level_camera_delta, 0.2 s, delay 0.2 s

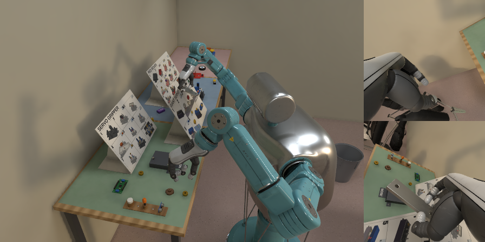R 8 651 1248, 0 100 0, -70 0 -71, 11, tips 18 28 107, 18 65 108, 6 44 63. L -8 573 560, 0 100 0, 99 0 17, 14, tips 15 -26 124, 15 -68 126, 7 -43 74. Base. Camera 996, -1 56 83, 100 2 0

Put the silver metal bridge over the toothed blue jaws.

R500500500500500500489t501511495i502488495m500500500 L500500500500500500501t500500500i500500500m500500500 B493458484
